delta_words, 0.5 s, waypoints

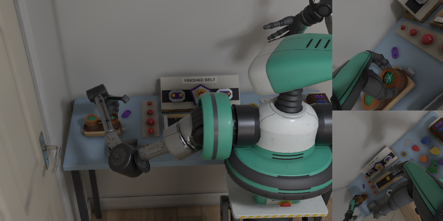R 370 706 1323, -91 40 6, 36 73 58, 96, tips 15 -12 123, 21 106 124, 4 106 125, -13 107 122, -28 104 102. L -219 1097 1323, -1 100 0, -17 -1 -99, 49, tips 15 -14 124, 24 -77 125, 6 -79 125, -10 -41 57, -21 -41 52. Base. Camera 1171, 0 63 78, 100 0 0

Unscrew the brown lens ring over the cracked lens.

R left 1 tipaway 0 L left 1 up 3 away 3 tipaway 1 ccw 66 close 15t502484498i499508499m500508498r499499500l500499500 B500500500
